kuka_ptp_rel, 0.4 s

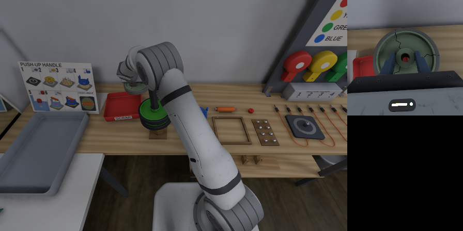R joints -34 48 79 -50 26 -108, 731 367 159, 64 3 -77, 4 -100 0, 43. Torso joints 517. Base. Camera 0 150 742, 63 0 -78, -1 -100 0

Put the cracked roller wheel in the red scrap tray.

PTP_REL {A1 -6.32, A2 1.39, A3 0.17, A4 -1.02, A5 -2.71, A6 -1.15}
GRIP(33.7)
